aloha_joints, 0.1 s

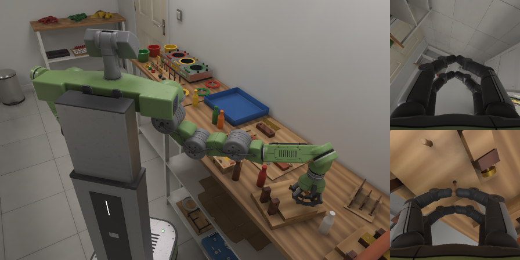R joints 101 54 41 13 53 -138 43, -30 -790 86, 0 0 -100, -2 -100 0, 3, tips 19 -11 130, 18 9 131, -18 6 130, -18 -6 129. L joints 65 -20 81 89 79 -140 -24, 356 548 187, 61 35 -71, -74 58 -35, 0, tips 18 8 146, 18 -5 146, -18 -6 146, -18 7 146. Torso joints 589. Base. Camera -836 -472 961, 79 14 -59, 20 -98 4
[1.135, -0.351, 1.417, 1.552, 1.384, -2.443, -0.416, 0.00, 0.018, 0.008, 0.146, 0.018, -0.005, 0.146, -0.018, -0.006, 0.146, -0.018, 0.007, 0.146, 1.754, 0.946, 0.713, 0.227, 0.918, -2.413, 0.755, 0.03, 0.019, -0.011, 0.130, 0.018, 0.009, 0.131, -0.018, 0.006, 0.130, -0.018, -0.006, 0.129, 0.589, 0.000, 0.000, 0.000]

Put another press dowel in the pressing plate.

[1.135, -0.351, 1.417, 1.552, 1.384, -2.443, -0.416, 0.00, 0.018, 0.006, 0.144, 0.018, -0.002, 0.144, -0.018, -0.003, 0.144, -0.018, 0.003, 0.144, 1.755, 0.942, 0.712, 0.230, 0.915, -2.409, 0.752, 0.00, 0.019, -0.007, 0.128, 0.018, 0.002, 0.127, -0.018, 0.002, 0.127, -0.018, -0.002, 0.127, 0.589, 0.000, 0.000, 0.000]
